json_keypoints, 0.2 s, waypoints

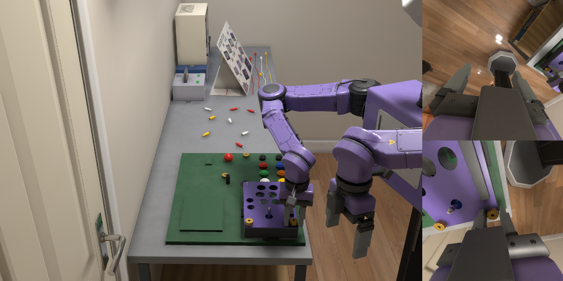R 372 -95 75, 0 0 -100, -90 43 0, 32. L 439 242 307, 0 0 -100, 0 -100 0, 94. Base. Camera 939 897 982, -27 -83 -49, -95 32 -2
{"right": {"points": [372.4, -94.3, 195.1, 395.6, -106.0, 75.1, 349.0, -83.6, 75.1]}, "left": {"points": [439.2, 242.0, 427.0, 439.2, 185.0, 307.0, 439.2, 299.0, 307.0]}, "base": [0.0, 0.0, 0.000]}

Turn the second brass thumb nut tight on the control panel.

{"right": {"points": [371.8, -94.8, 195.0, 378.5, -105.3, 75.1, 364.5, -85.0, 75.0]}, "left": {"points": [439.2, 241.9, 427.1, 439.2, 184.9, 307.1, 439.2, 298.9, 307.1]}, "base": [-0.2, 0.0, 0.000]}
